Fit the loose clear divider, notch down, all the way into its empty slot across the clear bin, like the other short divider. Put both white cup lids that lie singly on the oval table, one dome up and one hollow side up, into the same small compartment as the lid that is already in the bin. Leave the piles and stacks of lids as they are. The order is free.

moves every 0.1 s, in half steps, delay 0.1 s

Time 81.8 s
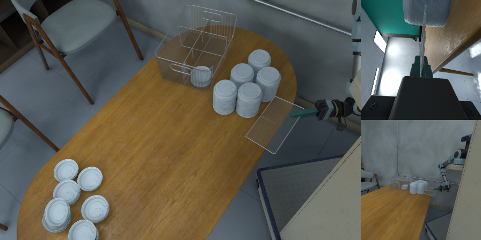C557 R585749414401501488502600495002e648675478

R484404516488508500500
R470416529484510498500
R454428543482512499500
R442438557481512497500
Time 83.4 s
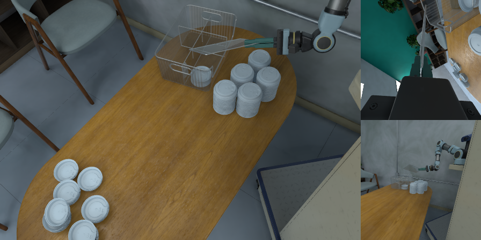C557 R539698459404519520503580440002e623603472

R471500535471520492500
R473502534471520492500
R473502534469520493500
R472502530469520493500
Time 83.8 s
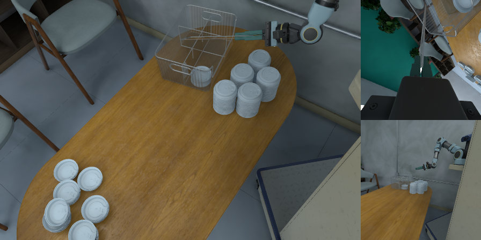C557 R532699466409530529497564423002e620596468

R472502530471520494500
R472502530471520494500
R474502530469520493500
R474502528469520493500
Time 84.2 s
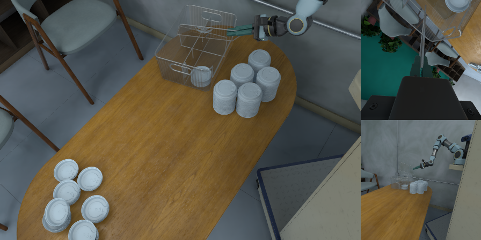C557 R526700473416543534488545412002e617591464

R474502528471520492500
R474502530471520492500
R472502528469520494500
R472502528471520494500
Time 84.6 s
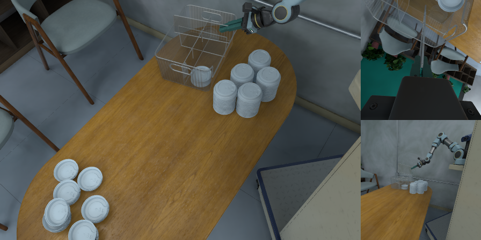C557 R520701480425556534476525406002e613588461

R474502530471520492500
R476504528471518492500
R476512526477516495500
R475522522483512496500
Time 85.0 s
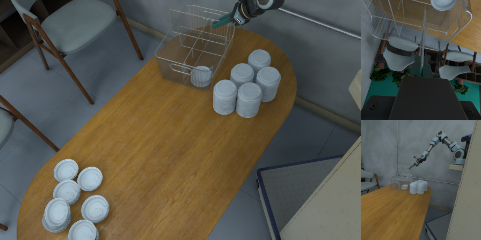C557 R514703486433568530463506407002e608587459

R479532519490506498500
R483532519
R488526514500502500500
R493516507
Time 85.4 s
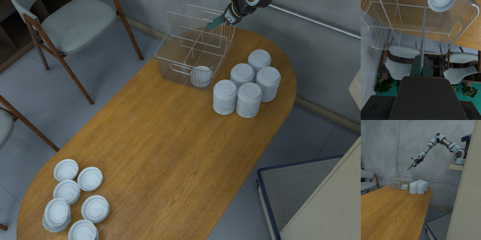C557 R509710491436571528459500409002e603593462

R498506502
hold
hold
hold
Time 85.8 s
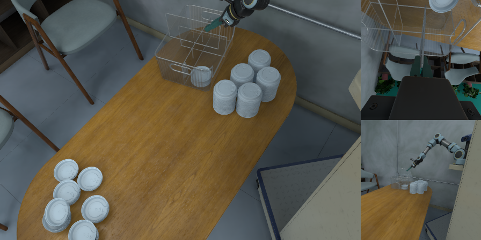C557 R509712491436571529459500409002e603594462

hold
R502496498
hold
R500496500500500502500
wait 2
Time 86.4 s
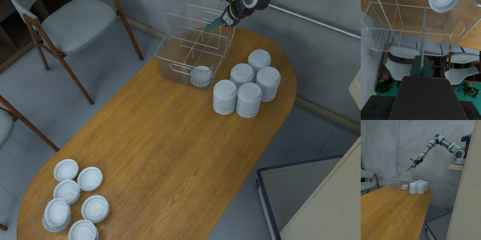C557 R509711491436571529459500409002e603594462

R500502498
R497508496
R495516497500498500500
R493524497e485518506
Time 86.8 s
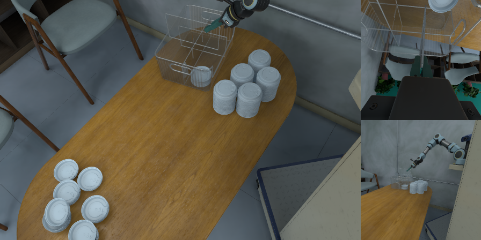C557 R508713491436571529459500409002e602596463

R493526497e483518507
R495522497e489518508
R498518500e495516509
R500512500e497514507
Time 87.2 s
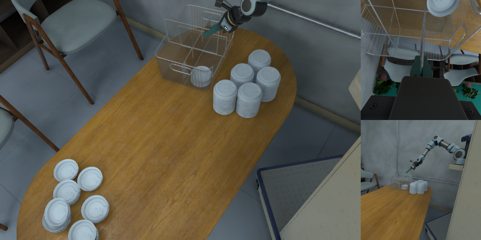C557 R507719490436571528460500409002e599600465

R500506498e501508504
R502504498
hold
hold
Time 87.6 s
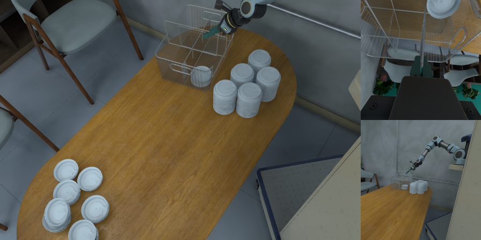C557 R507720490436571528460500409002e599601465

hold
R500510500
R500522500
R500538500
R500546500
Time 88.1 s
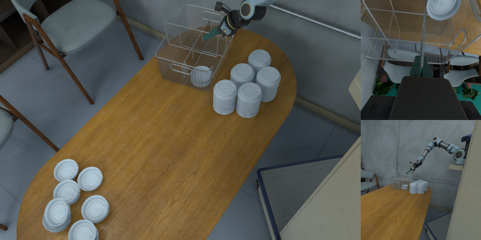C557 R507724490436571528460500408002e599606468

R500542500
R502528500
R502512500
R502502500
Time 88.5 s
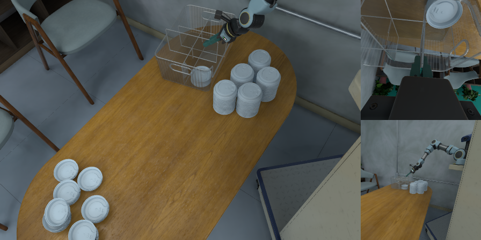C557 R507732490436571528460500408002e598612470

hold
hold
R500502498
R500508498500498500500
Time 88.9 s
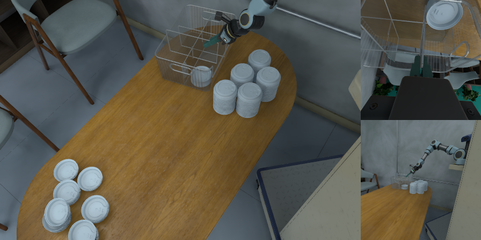C557 R507733490436571528460500409002e598612470

R500512500
R500512500
R502510500
R502512498
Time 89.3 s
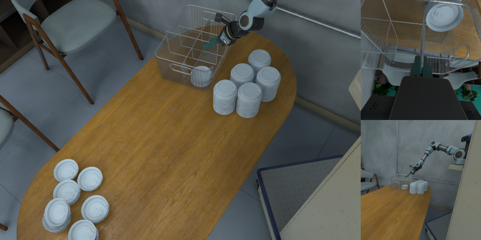C557 R507735490435571528461500408002e599615472

hold
hold
R500504500
R500498500
R500492500
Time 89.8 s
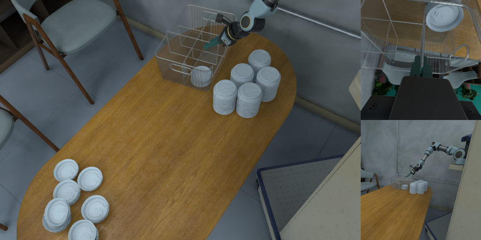C557 R507735490434570528461500408002e599615472

R500486498
hold
R500492500
hold
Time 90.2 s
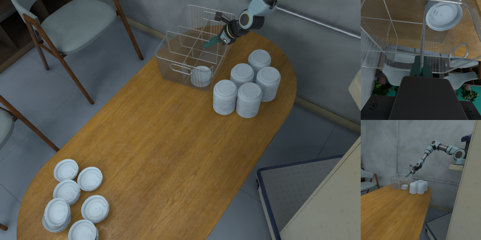C557 R507733490436571528461500408002e598613471

hold
R500500500
R498502502500502500500
R496506503
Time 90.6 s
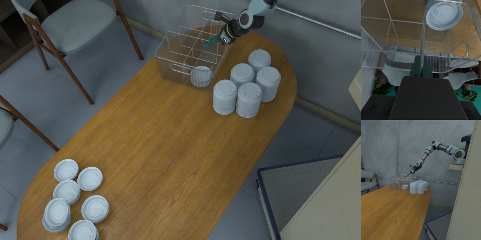C557 R507733490436571528460500408002e598613471

R498508500
R500506500
R502504500
hold
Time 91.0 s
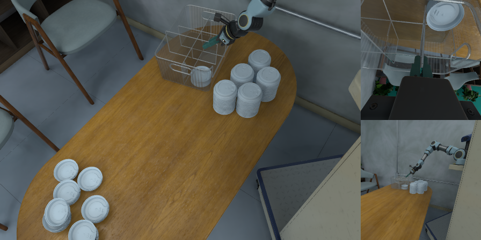C557 R506735491435571528460500408002e598615471

hold
R500500498
R502496498
R502492498
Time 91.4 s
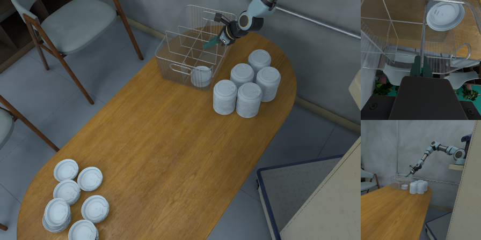C557 R506735491435571528460500409002e597614471

R500488500
hold
hold
hold
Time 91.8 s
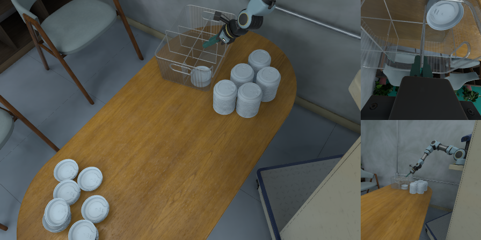C557 R506733491436572528460500408002e597613470

R504498497
R505500495502500502500
R505504495
R505508495
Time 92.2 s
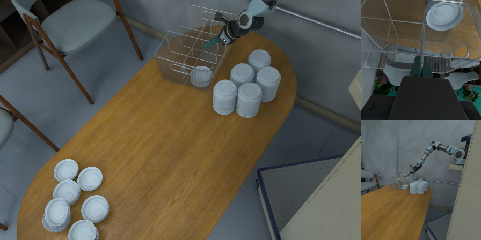C557 R507734490436571529460500408002e598613471

R504506499
R502504500
hold
hold
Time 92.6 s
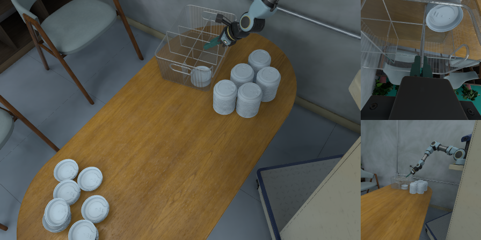C557 R507735490435570529460500408002e599615472

R502506500
hold
R502508500
R502510500e485498494
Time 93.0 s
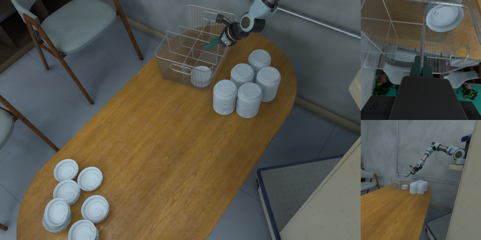C557 R507735490434570529460500408002e599615472

hold
hold
R500504500
R500498500
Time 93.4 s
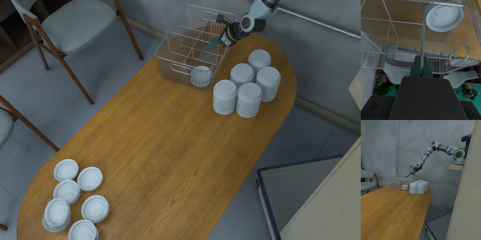C557 R507735490434570529460500408002e598615472

R502492498
R502488498
R500490500
hold
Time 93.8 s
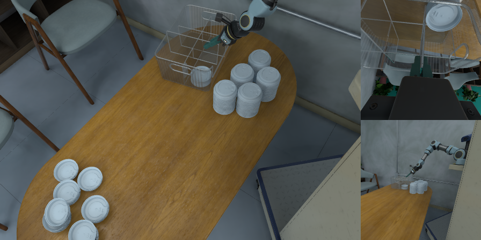C557 R507733490436571529460500408002e597612470

hold
R498498500
R494500503
R495506505
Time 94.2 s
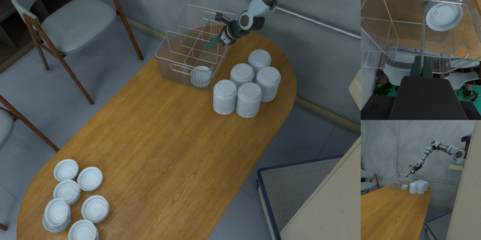C557 R506734490436571529460500408002e597613470

R495508505498498500500
R498506500
R500506500500500500500
R500508498
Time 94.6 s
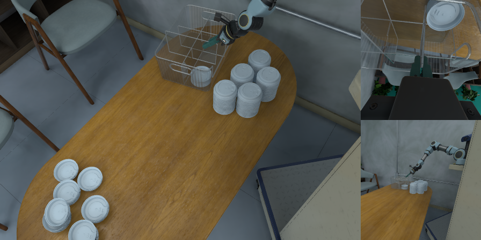C557 R506735491435571528460500408002e598615471

hold
hold
R500502500
R500496500
R500492498
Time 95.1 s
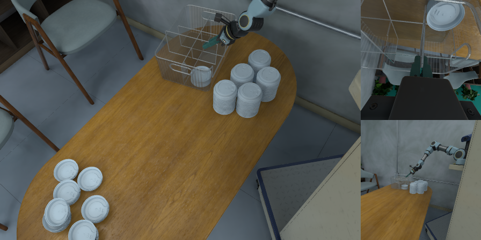C557 R506735491435571528460500408002e598615471

R500488498
R500488500
hold
hold
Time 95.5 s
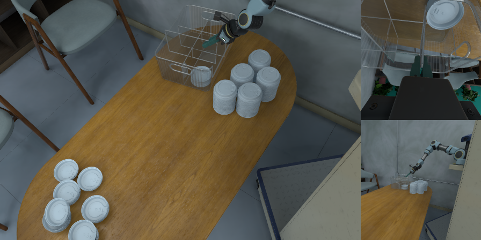C557 R506733491435571528460500408002e597613471

hold
R504500497
R506500497
R508500497
R506500497
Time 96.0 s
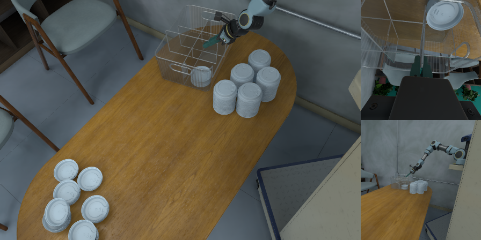C557 R507733491435571528460500408002e598613471

R504500499
hold
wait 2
R500500498
R500504498
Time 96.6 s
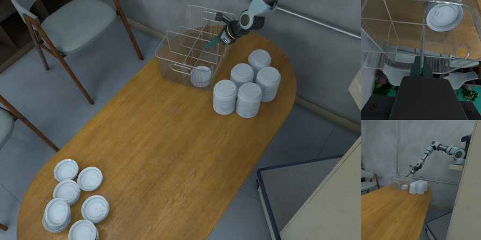C557 R507734491435571528460500408002e598613471

R500508500
R502506500
R502502498
hold
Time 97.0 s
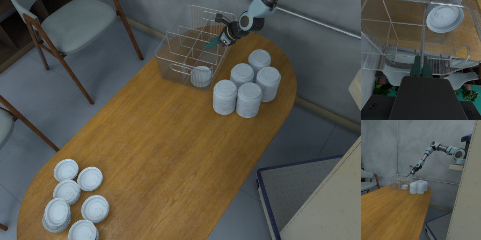C557 R507735491435571528460500408002e598615472

hold
hold
R500506500
R500516500
R502530500
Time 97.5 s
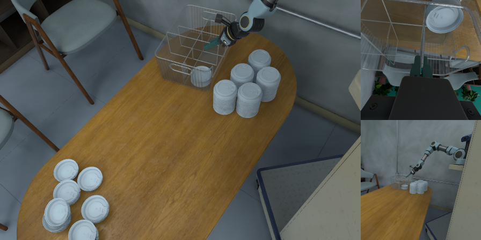C557 R507737490435571528460500408002e598617472

R502540500
R500544500
R500540500e489536506
R502532500e490526503
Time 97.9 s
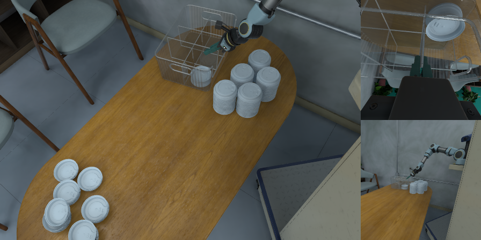C557 R507746490435571528460500408002e596625474

R502522500e497522505
R500512498e501514504
R500506498
hold
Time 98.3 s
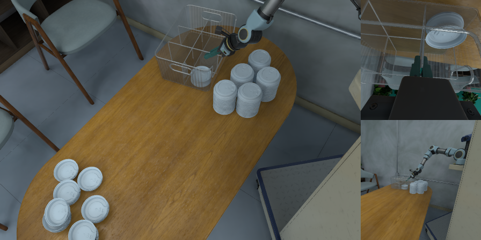C557 R507750491436571528460500408002e596628475

hold
R500498498
R500494498500500500528
hold
R500494500
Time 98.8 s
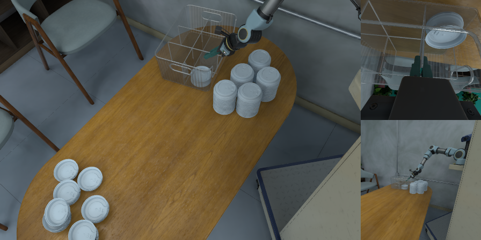C557 R507749490436572528460500408002e595627474

R502496500
R502496500500500502500
hold
hold
